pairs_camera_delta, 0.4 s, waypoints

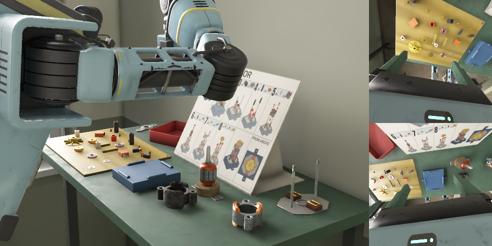R -18 -101 1318, 0 96 28, 62 22 -75, 110. L -278 -101 1525, 2 99 17, 61 12 -79, 110. Base. Camera 500, 0 -96 -28

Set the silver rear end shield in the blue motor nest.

R: position x=+0 y=+0 z=+0 | L: position x=+22 y=-4 z=-25 rotation rx=+6.7 ry=+5.7 rz=+2.4 | base forward=+0 left=+0 turn_left=+0.0
